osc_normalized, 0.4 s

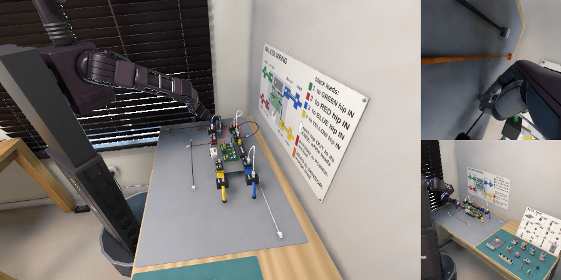R 512 -312 17, -40 -72 -57, 91 -38 -16, 2, tips 12 27 104, 13 47 105, 5 37 56, -8 34 50, -17 32 46. Base. Camera -259 -829 646, 64 49 -60, 56 -82 -8

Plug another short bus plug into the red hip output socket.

[0.002, 0.007, 0.061, 0.013, -0.009, 0.062, 1.00, 0.000, 0.000, 0.000, 0.000, 0.000, 0.000, 0.000, 0.001, -0.007, 0.001, 0.000, -0.007, -0.001, 0.000, -0.007, 0.000, 0.000, 0.000]
